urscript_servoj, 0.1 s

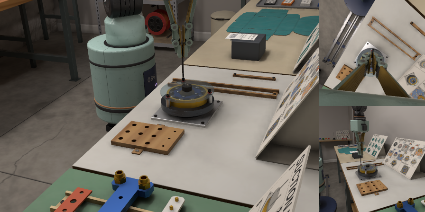R joints 44 18 118 0 44 -162, 460 -420 995, 0 0 -100, 89 46 0, 4. Torso joints 11. Base. Camera 934 -1580 1413, -39 81 -43, 91 41 -6
servoj([0.7744, 0.3172, 2.0613, 0.0004, 0.7690, -2.8235])
rq_move(250)
set_torso([0.011])
set_base([0.000, 0.000, 0.0000])

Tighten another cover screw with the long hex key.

servoj([0.7749, 0.3200, 2.0650, -0.0011, 0.7589, -2.8248])
rq_move(255)
